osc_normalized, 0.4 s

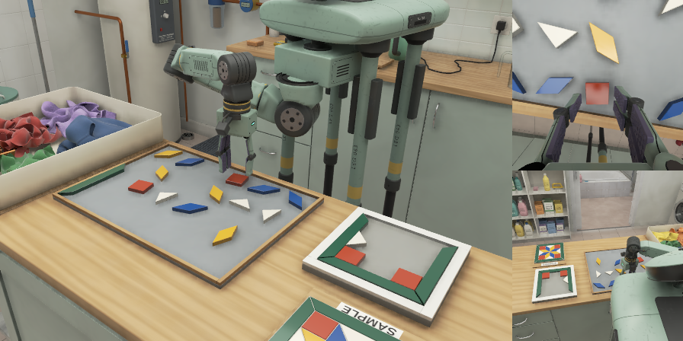R 498 44 53, 0 -1 -100, 36 -93 1, 54. Base. Camera 1187 822 576, -62 -64 -46, -72 69 1

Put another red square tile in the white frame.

[-0.004, -0.001, -0.054, 0.000, 0.000, 0.000, 0.10, 0.000, 0.000, 0.000]
